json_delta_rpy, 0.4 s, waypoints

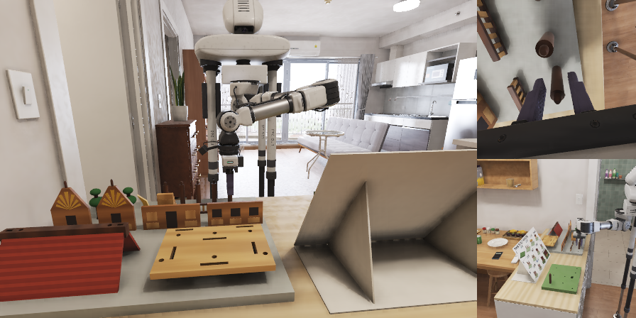R 582 -91 68, -1 1 -100, -100 -1 1, 32. Base. Camera 1323 -125 344, -97 8 -23, 9 100 -1

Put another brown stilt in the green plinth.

{"arm": {"position": {"x": -0.6, "y": 0.0, "z": -11.1}, "rotation": {"roll": 0.0, "pitch": -0.2, "yaw": 0.0}}, "base": {"forward": 0.0, "left": 0.1, "turn_left": 0.0}}
